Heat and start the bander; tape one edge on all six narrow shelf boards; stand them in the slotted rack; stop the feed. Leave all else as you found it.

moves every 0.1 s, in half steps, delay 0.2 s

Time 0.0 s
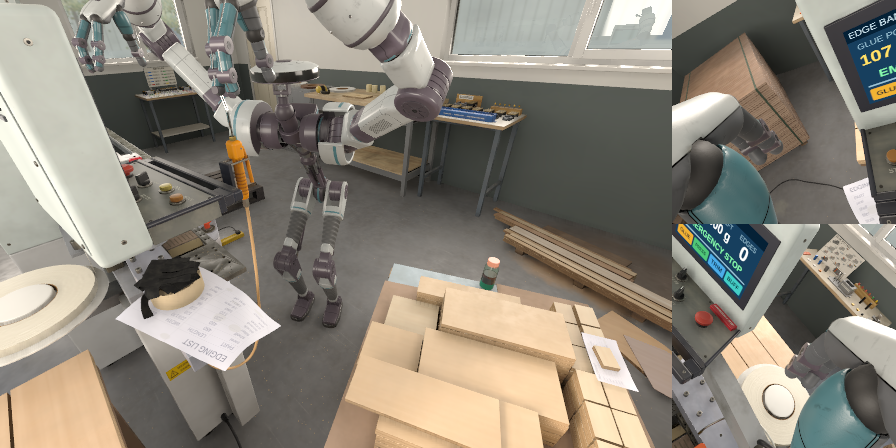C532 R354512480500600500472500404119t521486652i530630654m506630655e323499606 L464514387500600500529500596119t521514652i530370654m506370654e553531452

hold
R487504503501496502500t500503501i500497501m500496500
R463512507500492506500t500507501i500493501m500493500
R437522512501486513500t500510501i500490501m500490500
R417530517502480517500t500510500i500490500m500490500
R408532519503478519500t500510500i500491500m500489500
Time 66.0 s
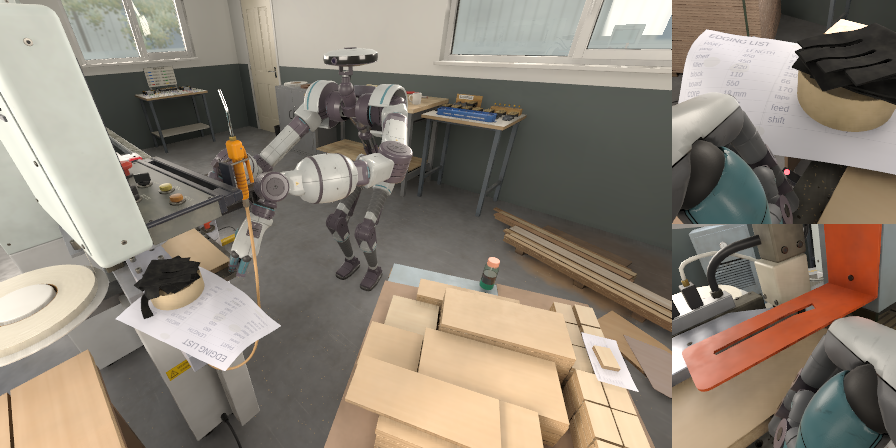C532 R366639483497574433400503507000t530555600i526557653m508555593e394645623 L425637415451587509491485598000t529445600i526441653m509445593e546594500

Ri498513504
Ri498515504 Li500501500
Li499497501
hold
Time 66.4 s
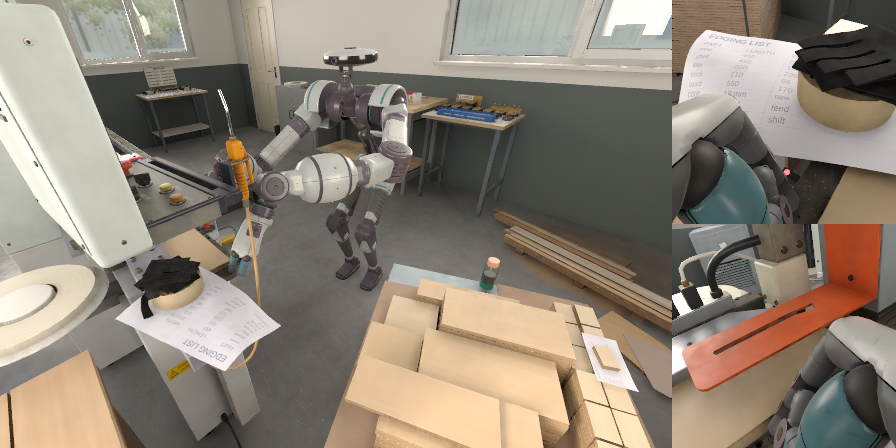C532 R366639483497574433400503507000t530555600i526558653m508555593e394645623 L425637415451587509491485598000t529445600i526441653m509445593e546594500

Ri498509503 Li500499500
Ri498514504 Li499498501
Ri499506502 Li499497501
Ri498511504 L484504512i499498501
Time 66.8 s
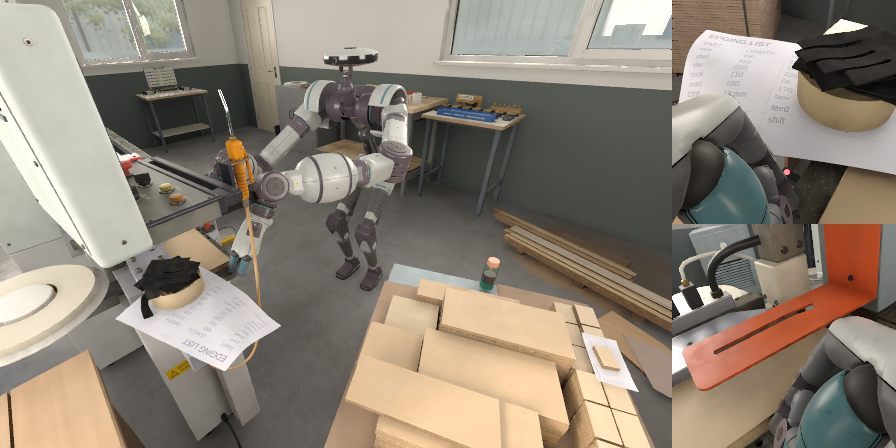C532 R366639483497574433400503507000t530555600i526558652m508555593e394645623 L425637415451587509491485598000t529445600i526440653m509445593e546594500

Ri498509503 L465504532i500500499
Ri499507503 L445506552i500501500
Ri500500501 L435504559i500499500
Ri499504502 L426506567i500499500e463498507
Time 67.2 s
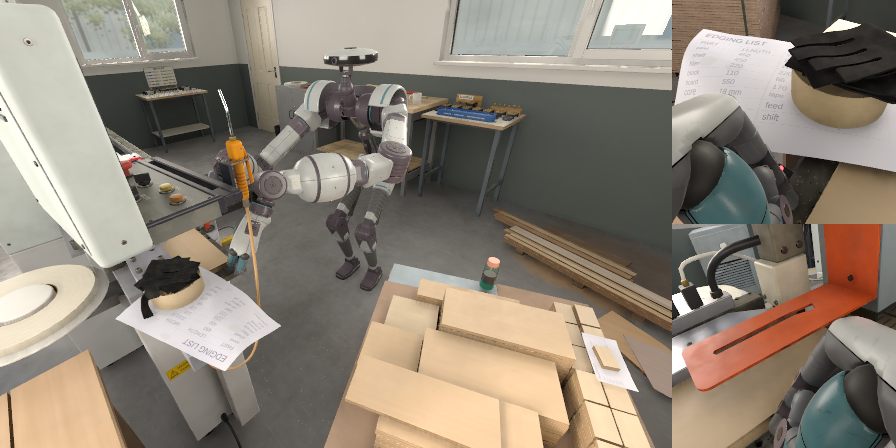C532 R366639483497574433400503507000t530555600i526558652m508555593e394645623 L420637420451587509491485598000t529445600i526440653m509445593e544595501

Ri500499500 L418510573i501507498e456498509
Ri500498499 L423506572i501504498e456498509
L422506574i501505498
L428506570i501505498
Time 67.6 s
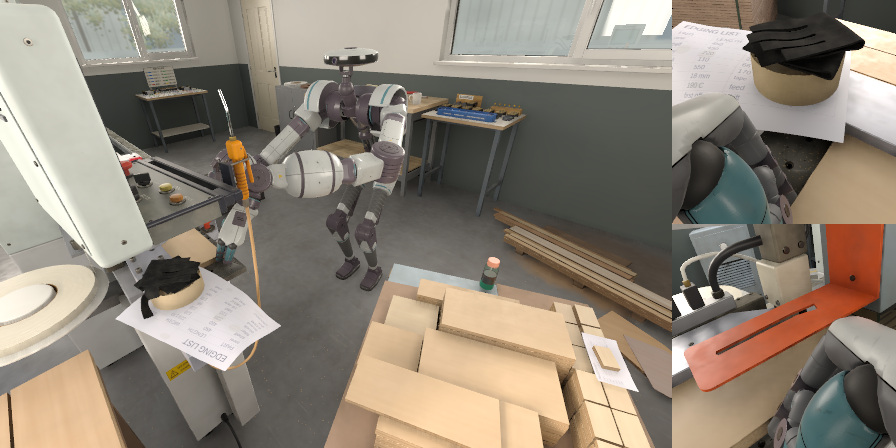C532 R366639483497574433400503507000t530555600i527554651m508555593e394645623 L408636432452587509491485598000t529445600i525438654m509445593e536595502

Ri500501500 L436504562
L470500556i501504498
Ri500501500 L515496552e536500491
Ri500501501 L559488549i500502499e577500481
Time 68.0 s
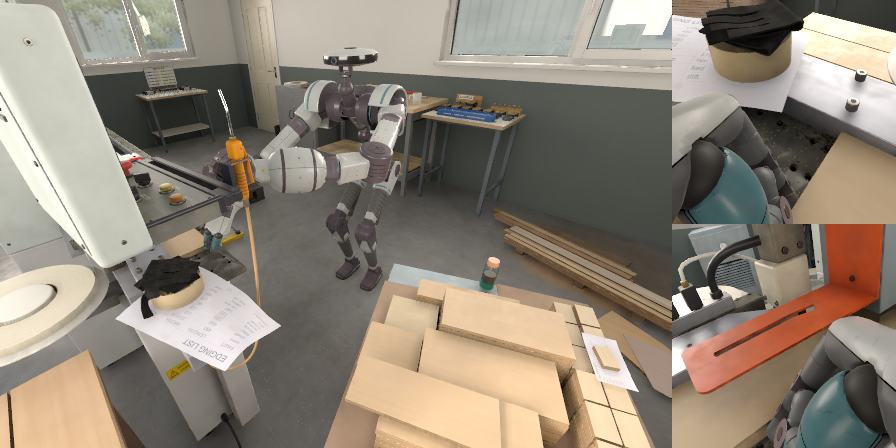C532 R366639482497574433400503507000t530555600i527552650m508555593e394645623 L395637445452587509491485598000t529446600i526440654m509445593e529596504

Ri500501501 L586482550i499499500e601498479
R513496514i500500501 L600482552i499498501e610500482
R526490536i500499500 L604482546e611498486
R541484563i499502501 L605480542e610498492
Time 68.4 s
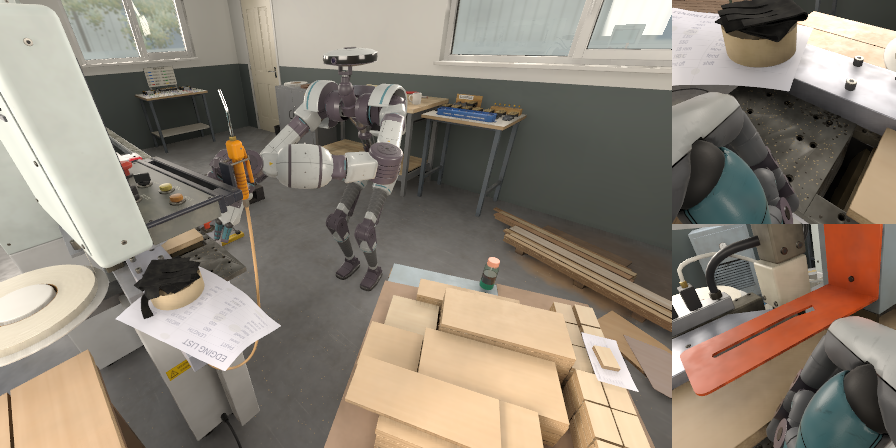C532 R366639483497574433400503507000t530555600i527552650m508555593e394645623 L407634456451587508491485598000t529447600i526442653m509445593e548596500

R553476580i499503501 L608478537e611492496
R558476592i499503501 L611480534e613488501
R557478596i500502501 L614484530
R555480597i500501500e489520557 L611500526502502499500
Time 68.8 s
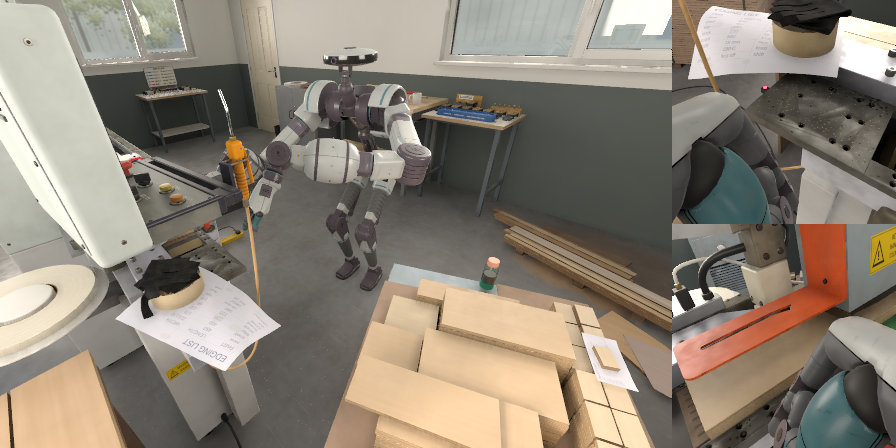C532 R375635496497574433400502507000t530554600i526559653m508555593e393650633 L429630464451587508491486599000t529446600i526440654m509445593e570595499

R555480597e489516555 L609522519
R555492597e493518556 L599548510502504499500
R557508596i500499500e501526558 L589568499
R557532588502502499500i500498500e506532562 L573588491502504499500
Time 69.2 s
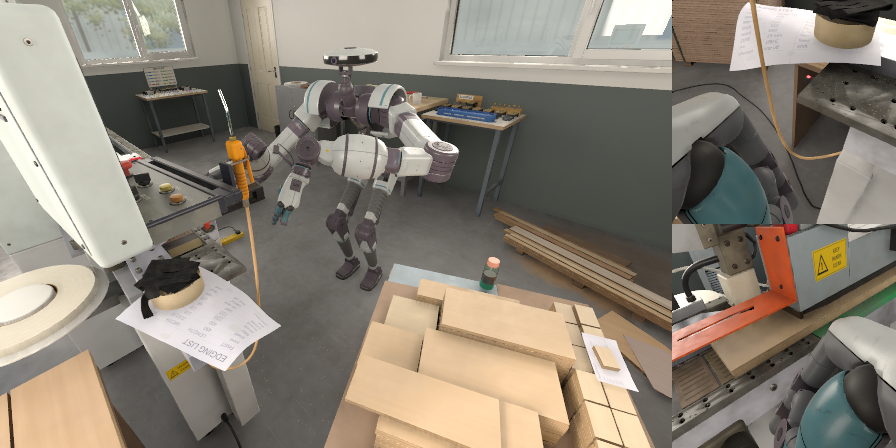C532 R386631516497574432400502507000t530555600i526559653m508555593e391654645 L451632469451587509491485599000t529446600i526440654m509445593e593595503

R552556576i500499500e514536564 L562596485502504501500
R547580558502502499500e522542566 L554600483500504500500
R540596544502504499500i500501500e528542565 L552602483500504500500
R537604533e531540562 L550602482500504500500
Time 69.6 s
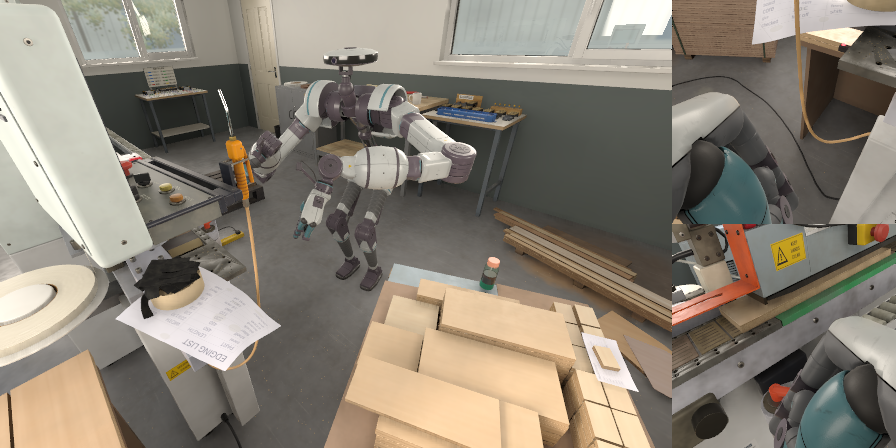C532 R398639533496574433400503508000t530555600i526559654m508555593e394662658 L466650467452587511494484599000t529446600i526440654m509445593e606600508

R534606528502504501500e533538561 L551602480500504500500
R532606527500504500500e534536559 L553602481500504500500
R532606527500504500500e533532556 L552600483500504500500
R534606528500504500500e533530554 L554600483500504500500
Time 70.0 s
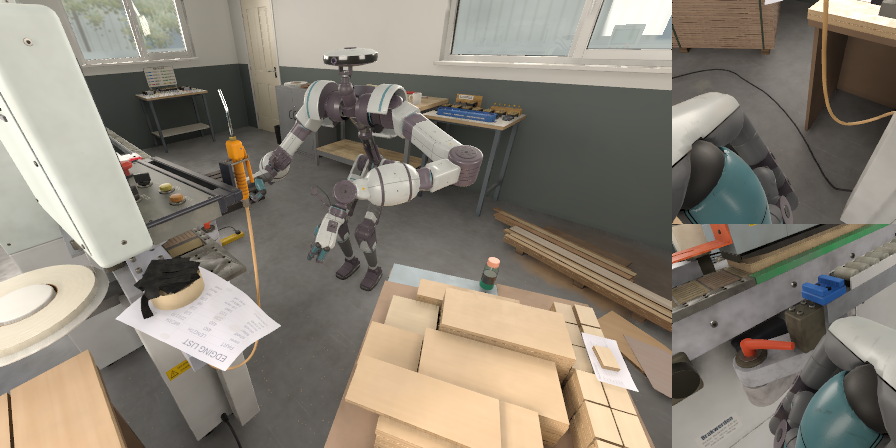C532 R405660540494574433401503511000t530554600i526559653m508555593e401670671 L476671464453587513497484599000t529446600i526440654m509445593e614605513

R532604527500504500500e536526551 L550600484
R532606527500504500500e537524549 L552602483500502500500
R533606525500504500500e536524545 L552600483499504502500
R533606525500504500500e537522541 L553600481
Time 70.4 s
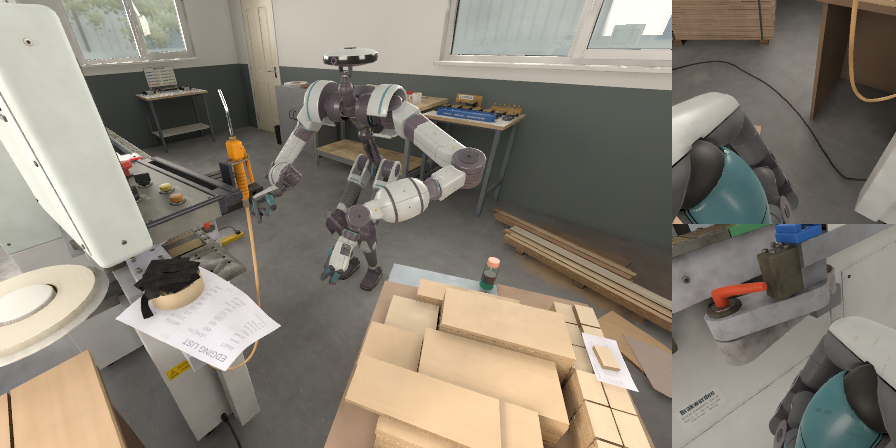C532 R412681545493574433401503514000t530554600i526559653m508555593e408676682 L487692460453587514500484599000t529446600i526440654m509445593e618609516

R534606528500504500500e537520539 L552602483500502500500
R532604527500504500500e538520535 L550600482498504499500
R532604527500504500500e537520531 L550596484
R533602525500504500500e536518526 L543582487500502500500
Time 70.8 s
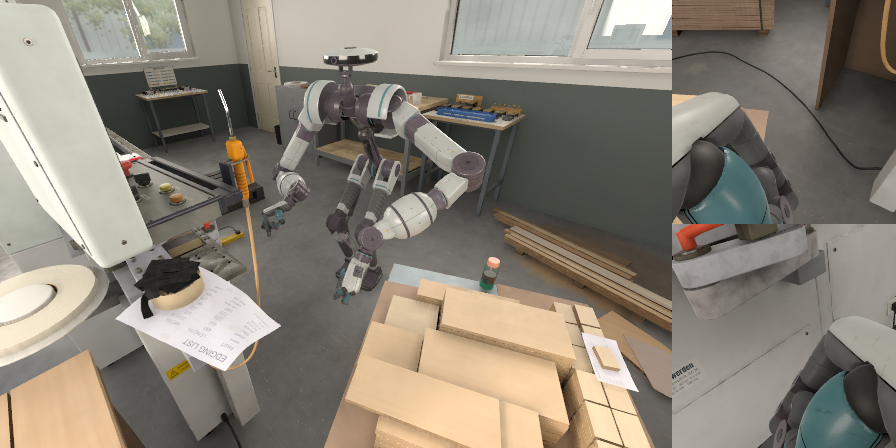C532 R419703551491574434401503517000t530554600i526559653m508555593e415680690 L498713456453587515503484599000t529446600i526440654m509445593e620615519

R533600525500504500500e537516524 L532562490500502500500
R527584522e532514519 L517534492
R518564517500502500500e524510513
R510538511e513506506
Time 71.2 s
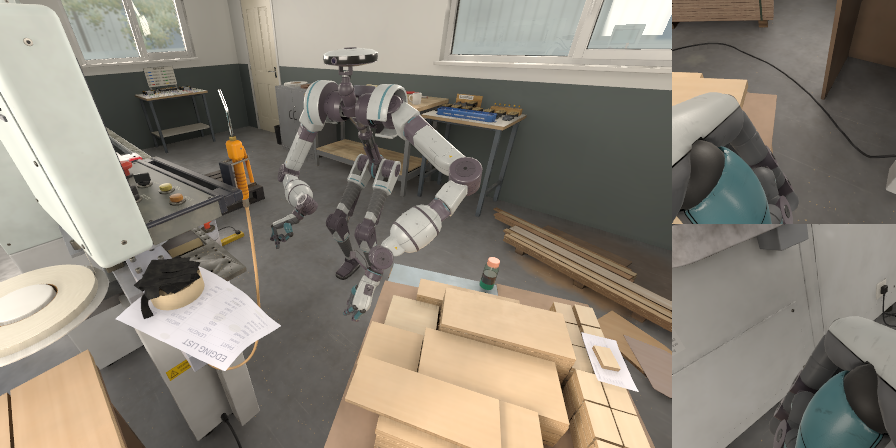C532 R426724556489574434402503519000t530554600i526559653m508555593e423684695 L506729454453587516505484599000t529446600i526440654m509445593e619619520

Re506502502 L500500500
R502502501
hold
hold
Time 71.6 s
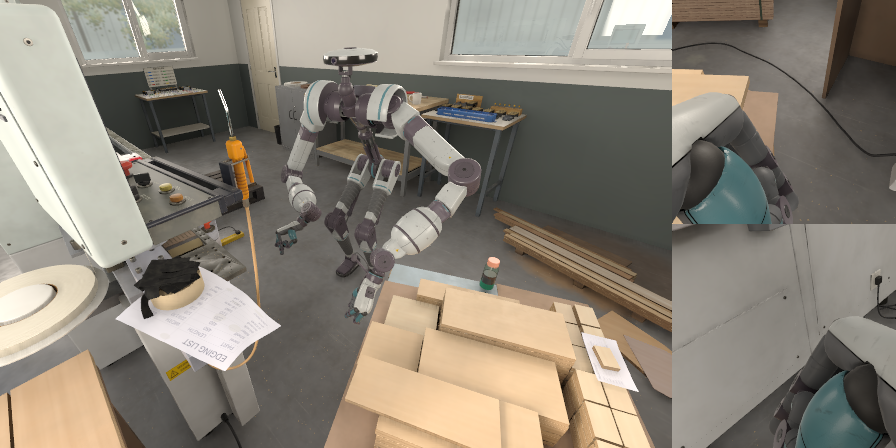C532 R427731558488574434402503520000t530554600i526559653m508555593e425684696 L506729454453587516505485599000t529446600i526440654m509445593e619619520

hold
B498502502
B495506506
B491510510
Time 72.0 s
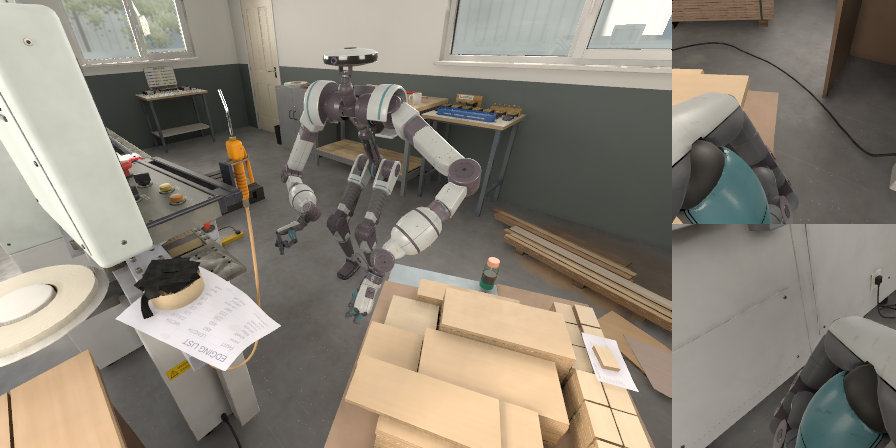C532 R427731558489574434402503520000t530554600i526559653m508555593e425684696 L506729454453587516505485599000t529446600i526440654m509445593e619619520

B488514514
B484518519
B480522523
B477525526
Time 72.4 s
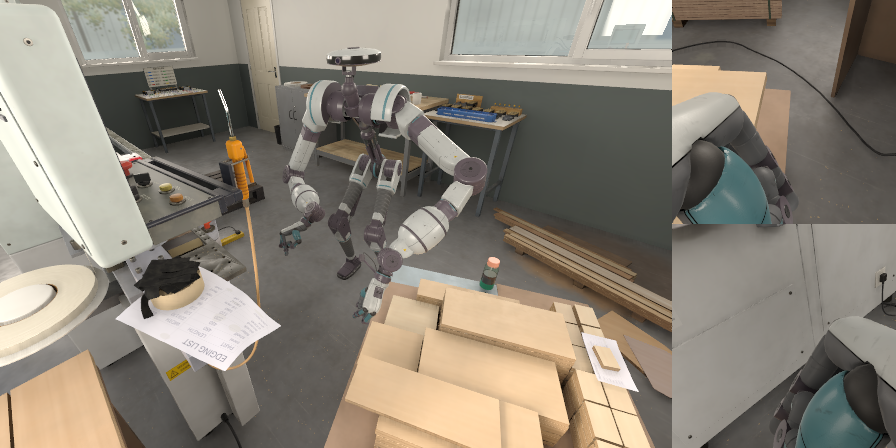C532 R437731555491574434401503517000t530554600i526559653m508555593e431684692 L519729453453587514502485599000t529446600i526440654m509445593e632619524

L502498501 B475528529
B472531532
B469533535
B467535537
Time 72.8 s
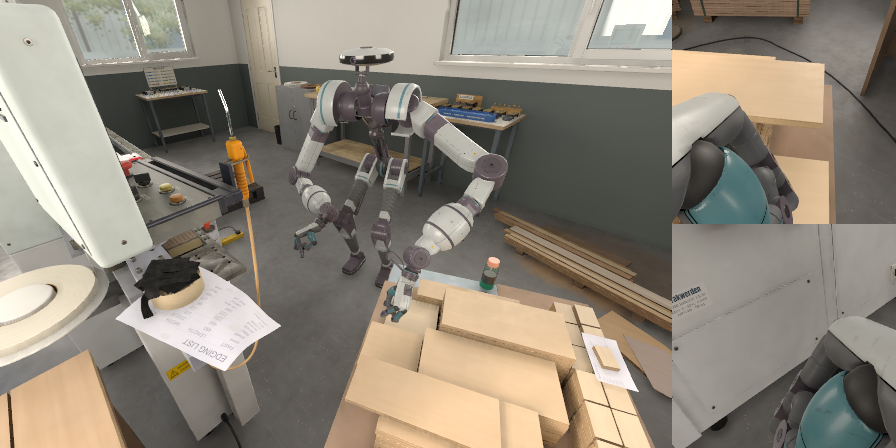C532 R464731549497574433400503508000t530554600i526559653m508555593e444684686 L554729455452587510493485599000t529446600i526440654m509445593e658619535

B466537539
B465538540
B465539540
B464539541
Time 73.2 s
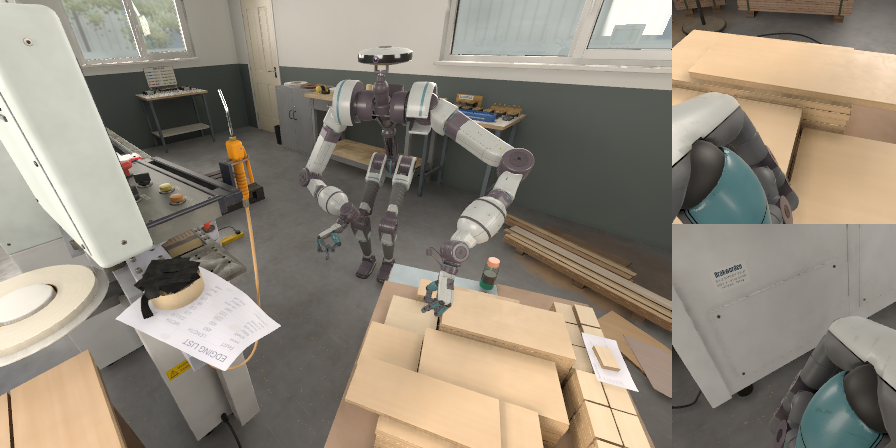C532 R493731546503574433400503498000t530554600i526559653m508555593e463684679 L592729461451587505483485597000t529446600i526440654m509445593e692619553

B464539541
B464538541
B465537539
B467536538
